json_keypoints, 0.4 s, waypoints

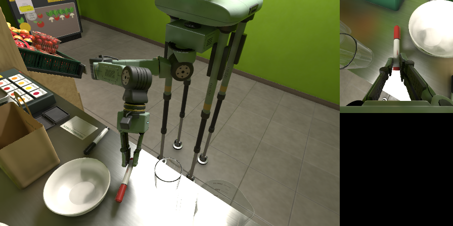R 741 161 67, 46 28 -84, 44 -90 -6, 15. Camera 1001 444 580, -65 -40 -65, -57 82 7
{"arm": {"points": [686.8, 127.5, 167.9, 733.7, 177.1, 67.6, 749.2, 145.5, 65.5]}}

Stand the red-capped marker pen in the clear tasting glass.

{"arm": {"points": [700.2, 132.5, 220.6, 734.4, 179.0, 114.9, 736.6, 159.9, 109.1]}}
